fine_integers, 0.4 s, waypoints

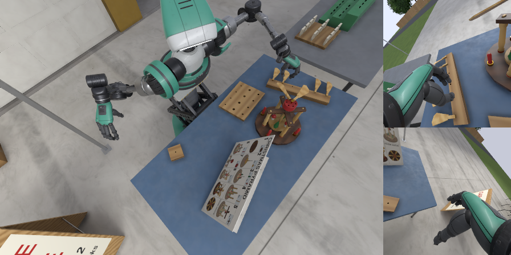R 111 -508 1075, 0 0 -100, 67 -74 0, 96, tips 15 -12 123, 21 106 124, 4 106 125, -13 107 122, -28 104 102. L 480 371 915, 2 -3 -100, -88 -47 0, 26, tips 15 -27 125, 24 -67 125, 6 -68 125, -10 -40 66, -21 -39 60. Base. Camera 686 -471 1744, -41 24 -88, 70 70 -13
11077,-50793,107485,29283,11331,18,9600,1496,-1206,12305,2110,10568,12423,397,10635,12531,-1252,10671,12162,-2813,10437,10222,47993,37098,91543,26796,-16020,507,2571,1530,-2659,12480,2355,-6711,12519,613,-6750,12529,-1023,-4044,6567,-2117,-3893,5957,0,0,0

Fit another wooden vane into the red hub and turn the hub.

11073,-50797,107481,29203,11551,55,9600,1492,-1200,12307,2112,10562,12425,393,10631,12533,-1256,10666,12164,-2816,10434,10224,46179,43040,84034,25298,-18277,669,2603,1543,-2645,12483,2356,-6706,12520,611,-6774,12530,-1031,-3990,6626,-2084,-3893,5967,13,45,0
